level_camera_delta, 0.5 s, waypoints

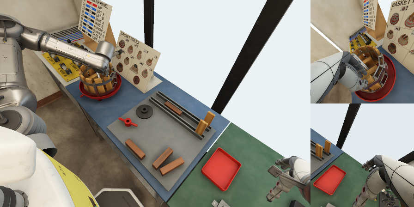R 377 477 112, 0 100 0, 71 0 70, 104, tips 9 -10 133, 25 112 135, 7 113 135, -11 113 131. L -286 589 718, 2 100 2, 74 0 -67, 12, tips 16 -35 134, 25 -63 136, 7 -63 135, -11 -46 60. Base. Camera 782, 3 77 64, 100 -3 0

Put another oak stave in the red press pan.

R500500499500500500500 L587475453500529500523t498511500i500487500m500487500r500503510
